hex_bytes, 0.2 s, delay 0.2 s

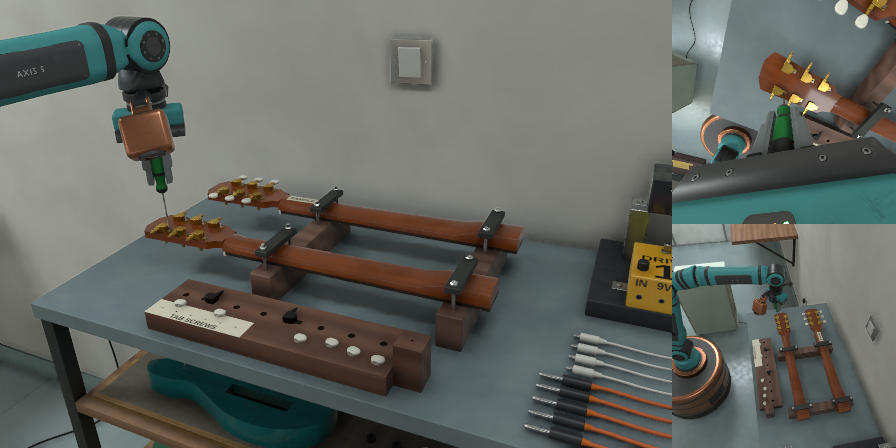R -323 364 1005, 0 100 1, 98 -1 22, 20. Base. Camera 555, -2 42 91, 100 4 0

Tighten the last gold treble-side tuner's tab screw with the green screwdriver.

8018087B58137F9803FF0800800800
